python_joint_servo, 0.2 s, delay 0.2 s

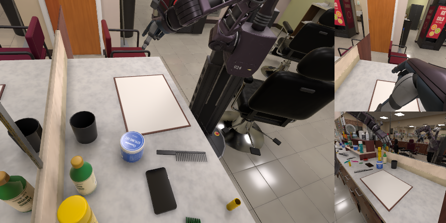R joints 146 -4 129 92 159 -68 145, 337 -488 342, 10 -54 -84, -98 -18 0, 61, tips 13 -11 103, 13 89 104, 5 37 63, -8 33 56, -18 32 51. Torso joints 624. Camera 939 -402 622, -70 6 -71, -8 98 17
arm.servo_j([2.547, -0.071, 2.249, 1.614, 2.771, -1.185, 2.527])
arm.gripper.move(0.061)
arm.move_thumb(0.013, -0.011, 0.103)
arm.move_index(0.013, 0.089, 0.104)
arm.move_middle(0.005, 0.037, 0.063)
arm.move_ring(-0.008, 0.033, 0.056)
arm.move_little(-0.018, 0.032, 0.051)
torso.move(0.624)

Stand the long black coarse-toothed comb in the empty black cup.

arm.servo_j([2.474, -0.056, 2.278, 1.665, 2.696, -0.963, 1.962])
arm.gripper.move(0.060)
arm.move_thumb(0.013, -0.010, 0.103)
arm.move_ring(-0.009, 0.033, 0.056)
